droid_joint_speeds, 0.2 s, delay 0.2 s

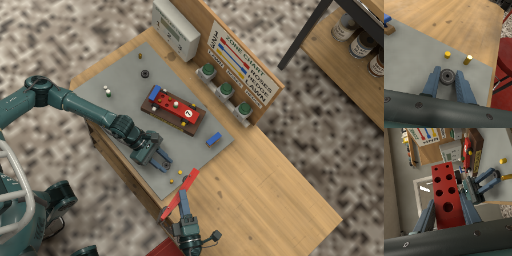R joints 36 51 -36 95 -39 48 12, 516 -143 172, 28 96 0, -1 0 -100, 44. L joints 49 30 -61 96 -119 43 -6, 540 -8 29, 42 -70 -58, -85 -52 0, 29. Torso joints 341. Base. Camera 299 -289 1420, 26 24 -94, 88 -46 12

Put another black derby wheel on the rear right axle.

[0.00, 0.00, 0.00, 0.00, 0.00, 0.00, 0.00, 0.69, 0.08, 0.02, 0.04, 0.08, 0.02, 0.11, 0.08, 1.00, 0.000, 0.000, 0.000, 0.00]
